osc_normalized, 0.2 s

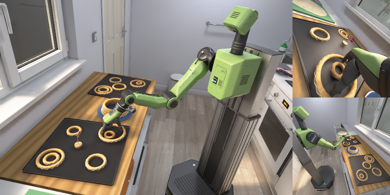R 676 -153 28, -1 0 -100, 100 0 -1, 65, tips 17 -11 123, 16 95 126, 6 43 74, -10 41 66. Base. Camera 929 694 758, -41 -77 -49, -90 44 7

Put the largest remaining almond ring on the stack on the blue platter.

[0.001, 0.006, 0.074, 0.000, 0.000, 0.000, -0.66, 0.000, 0.000, 0.000, 0.000, 0.000, 0.000, 0.000, 0.000, 0.000, 0.000, 0.000, 0.000, 0.000, 0.000, 0.000]
